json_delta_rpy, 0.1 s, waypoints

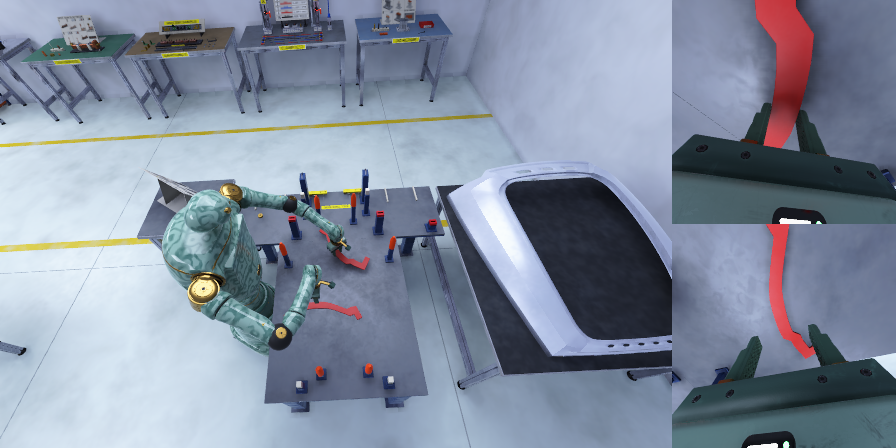R 432 -116 186, 0 -2 -100, -1 -100 2, 66. L 539 204 40, 0 1 -100, -81 -59 0, 36. Base. Camera 560 -667 1481, -1 60 -80, 100 -4 -4

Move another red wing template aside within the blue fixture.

{"right": {"position": {"x": -1.1, "y": 19.2, "z": -31.0}, "rotation": {"roll": -0.3, "pitch": -0.3, "yaw": -0.4}}, "left": {"position": {"x": 0.7, "y": -11.8, "z": 77.8}, "rotation": {"roll": -0.2, "pitch": -0.3, "yaw": -0.9}, "grip": 0.24}, "base": {"forward": -0.3, "left": -0.3, "turn_left": 0.0}}
